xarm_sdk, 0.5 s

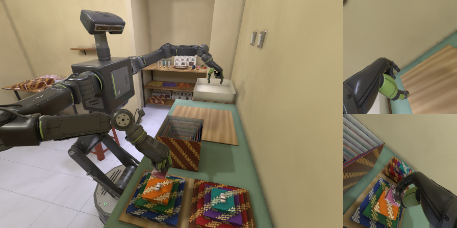R 433 -354 151, 4 0 -100, 100 3 4, 9, tips 16 35 124, 24 59 125, 7 59 125, -9 40 59, -20 38 54. L 602 349 281, 1 0 -100, -100 -1 -1, 43, tips 15 -7 125, 15 -86 126, 6 -44 75, -10 -40 66, -21 -39 60. Base. Camera 574 -729 581, -22 85 -47, 97 25 0
right.set_servo_cartesian([433.4, -353.9, 150.7, 178.0, 0.0, 91.6])
right.set_gripper_position(80)
right.move_thumb(15.6, 35.0, 124.2)
right.move_index(23.9, 59.3, 124.8)
right.move_middle(7.0, 58.9, 125.5)
right.move_ring(-9.5, 39.5, 59.2)
right.move_little(-20.4, 37.8, 53.8)
left.set_servo_cartesian([602.5, 348.8, 280.6, -179.7, 0.0, -89.7])
left.set_gripper_position(378)
left.move_thumb(14.6, -7.0, 124.8)
left.move_index(14.8, -85.8, 125.7)
left.move_middle(6.4, -43.7, 74.7)
left.move_ring(-9.9, -40.0, 66.5)
left.move_little(-21.3, -38.9, 59.8)
base.move(0.0, 0.0, 0.0)

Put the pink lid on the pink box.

right.set_servo_cartesian([450.0, -258.4, 220.0, 177.3, 0.2, 91.5])
right.set_gripper_position(0)
right.move_thumb(16.4, 50.6, 118.5)
right.move_index(22.7, 52.8, 122.5)
right.move_middle(6.1, 50.2, 121.6)
right.move_ring(-9.6, 39.8, 58.8)
right.move_little(-20.3, 38.5, 53.8)
left.set_servo_cartesian([603.4, 349.4, 279.8, -179.7, 0.0, -89.7])
left.set_gripper_position(376)
left.move_index(14.9, -85.9, 125.7)
left.move_middle(6.4, -43.7, 74.8)
left.move_ring(-9.9, -40.0, 66.6)
left.move_little(-21.0, -39.0, 59.9)
base.move(0.1, 0.0, 0.0)
